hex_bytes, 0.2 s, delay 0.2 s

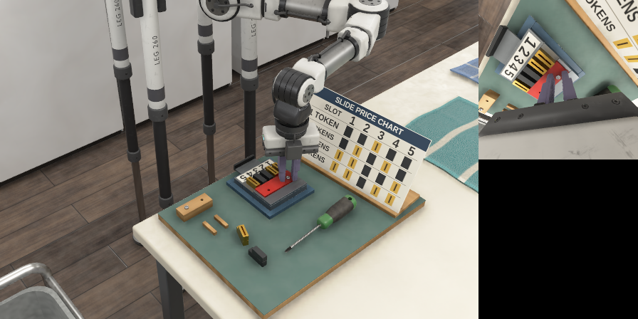R 106 854 1002, 0 100 1, 99 0 12, 16. Camera 915, 0 63 78, 100 0 0

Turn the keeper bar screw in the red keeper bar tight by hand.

7FF80080780680625EDBA
